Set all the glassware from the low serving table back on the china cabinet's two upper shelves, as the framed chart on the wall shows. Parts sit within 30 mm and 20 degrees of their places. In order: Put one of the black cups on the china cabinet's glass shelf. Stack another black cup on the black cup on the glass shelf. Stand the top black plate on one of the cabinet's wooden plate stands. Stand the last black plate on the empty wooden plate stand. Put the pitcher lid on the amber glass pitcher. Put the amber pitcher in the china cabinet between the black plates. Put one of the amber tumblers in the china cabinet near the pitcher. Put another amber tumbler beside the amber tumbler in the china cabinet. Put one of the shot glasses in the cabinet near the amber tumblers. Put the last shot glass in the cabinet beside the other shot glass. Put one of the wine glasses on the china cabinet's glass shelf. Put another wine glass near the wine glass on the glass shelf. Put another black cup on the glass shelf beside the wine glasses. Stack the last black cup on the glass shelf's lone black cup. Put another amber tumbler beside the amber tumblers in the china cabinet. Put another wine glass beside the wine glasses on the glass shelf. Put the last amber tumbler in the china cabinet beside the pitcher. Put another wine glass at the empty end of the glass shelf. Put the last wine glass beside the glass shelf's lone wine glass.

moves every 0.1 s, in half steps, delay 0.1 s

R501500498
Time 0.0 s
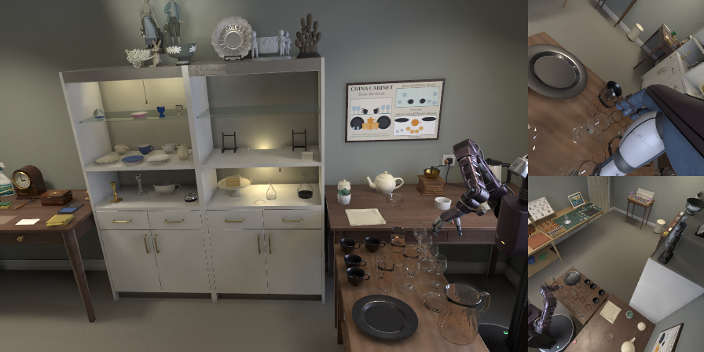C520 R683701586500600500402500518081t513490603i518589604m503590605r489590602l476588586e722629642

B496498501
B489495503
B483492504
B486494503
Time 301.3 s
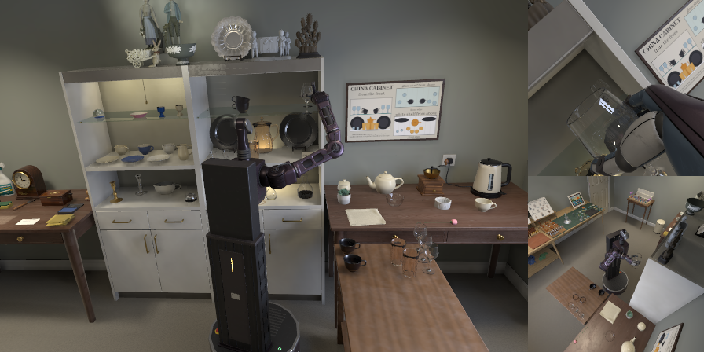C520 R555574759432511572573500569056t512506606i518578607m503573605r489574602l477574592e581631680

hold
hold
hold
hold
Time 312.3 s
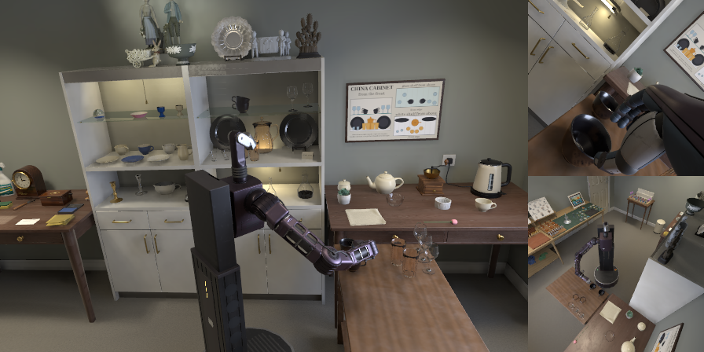C520 R597746624499593537497463593041t513513604i517566606m504566605r490567602l477569592e550700548

hold
R499498502
hold
R499498502
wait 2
R499518506
R497540512
R495556516
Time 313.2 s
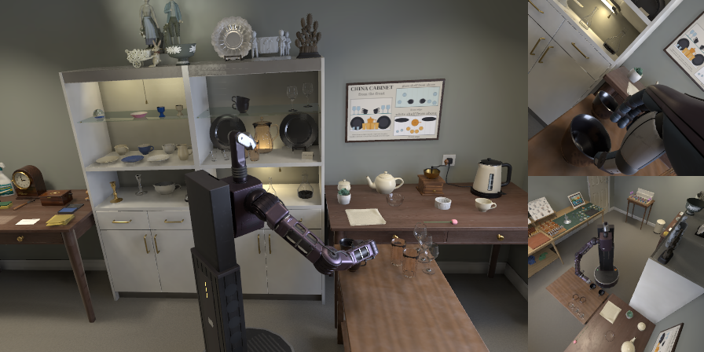C520 R597746625499593537497463593041t513513604i517566606m504566605r490567602l477569592e550700549

R494560518t500505500i500494500m500495500r500495500l500495500
R495556516
R497548512t500505500i500493500m500495500r500495500l500495500
R498540511t500504500i500493500m500495500r500495500l500495500
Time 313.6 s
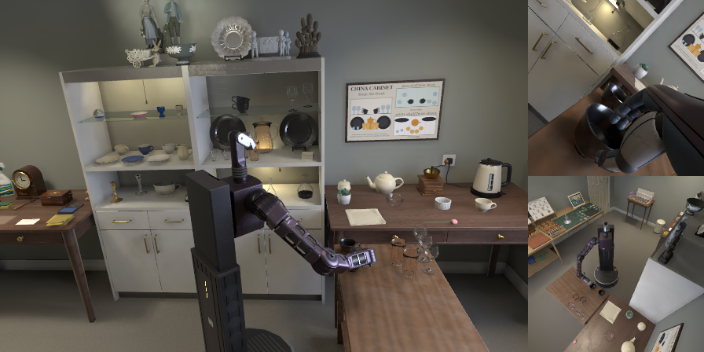C520 R596758628498593538497462593034t513516604i517562606m504563605r490563602l477565592e548706556

R498532508t500504500i500493500m500495500r500495500l500495500
R499520506t500504500i500493500m500495500r500495500l500495500
Rt500504500i500493500m500495500r500495500l500495500
Rt500504500i500493500m500495500r500495500l500501500
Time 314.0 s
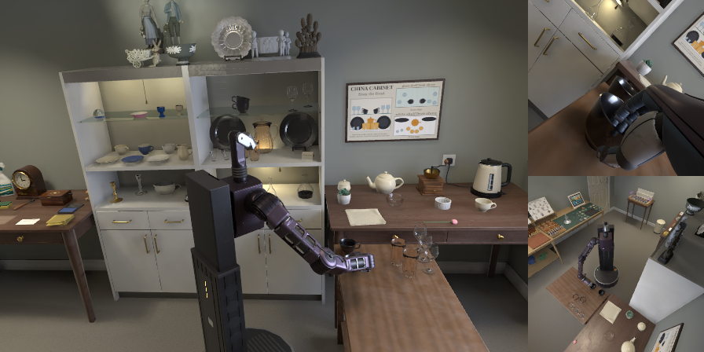C520 R596765629498593538497462593023t513520605i517554606m504557605r490558602l477560592e548709561

Rt500504500i500492499m500495500r500494500l500501500
Rt500505500i500492499m500494500r500494500l500502500
Rt500505500m500494500r500494500
Rt500505500m500494500r500494500
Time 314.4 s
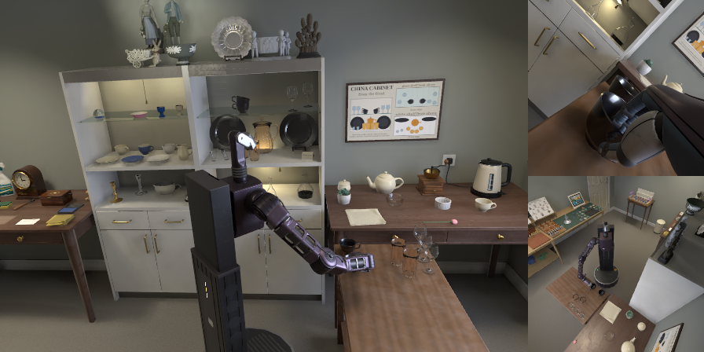C520 R596765630499593537497463593011t513525605i517545606m504551606r490551602l477560592e548709561

Rt500505500i500499500m500494500r500494500
Rt499505500m500494500r500495500
Rt500506498i500496499m500498499r500498499
Rt501517493i499488495m500497497r500497499l500499500
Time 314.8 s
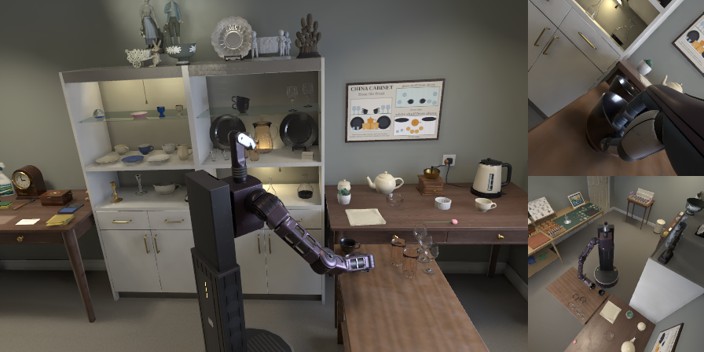C520 R597765629499593537497463593002t513529605i517544606m504544606r489545603l477560592e548709561

Rt503528486i499482491m500495496r501495498l500498500
Rt504530483i499481489m500494496r501495498
Rt503530484i499479490m500494497r501494497l500498500
Rt503529484i499479489l500498500
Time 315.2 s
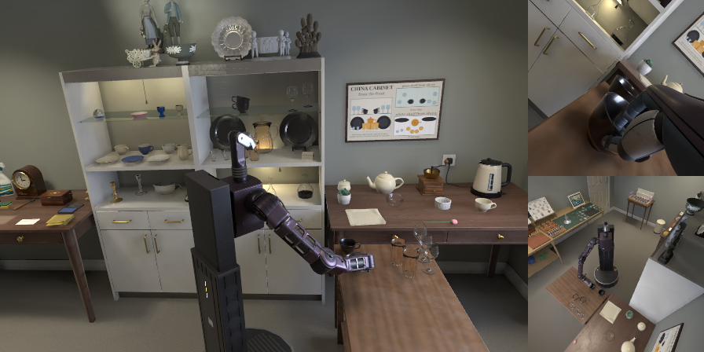C520 R597765629499593537497463593000t514533604i517543605m503541604r490544603l477558592e548709561

Ri498478488r501496498
Rt502529484l500498500
R498484499
R498458499i498479489l501498500
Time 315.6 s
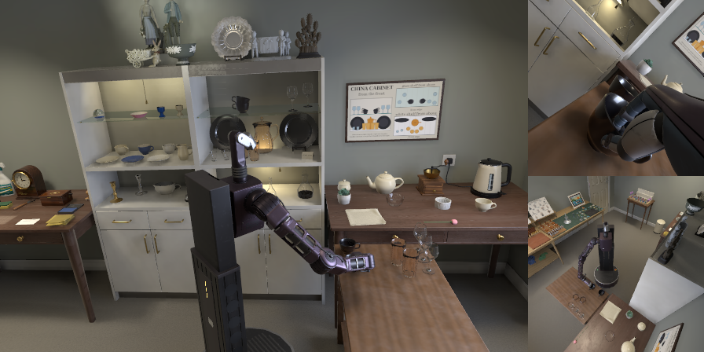C520 R597765630499593537497463593000t514532604i518543606m503541603r490543602l477556592e548709561

R497424501e510466455
R495396501l500498500e516452445
R488374505503500499500e517444440
R478366510503502499500e513442443
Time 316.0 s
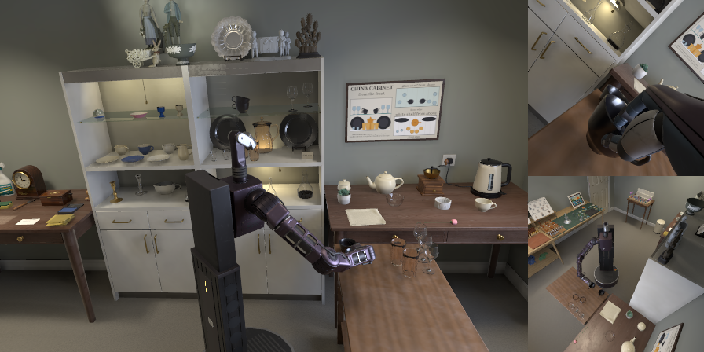C520 R596752629499593537497463593000t514533604i517543606m503541603r490543602l477554592e550703553

R467362517503504499500i498478488l500498500e513438447
R455360525504504498500e513436454
R450358529505504499500
R453358533505504499500t501528484l500498499
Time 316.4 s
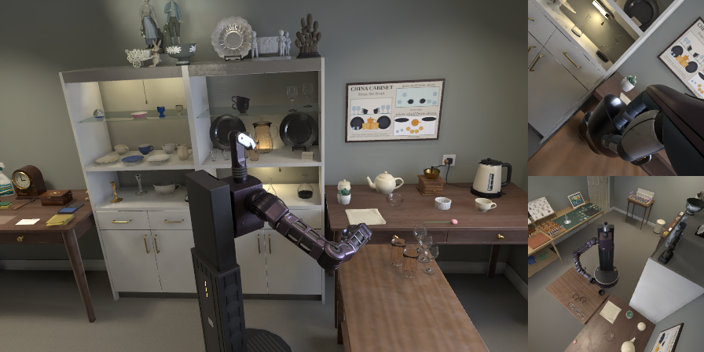C520 R591725632501593538499462593000t514533604i518543606m503541603r490543602l477552592e552691542

R460358537505506499500
R466356538
R470356538503506499500
R472354539504506498500
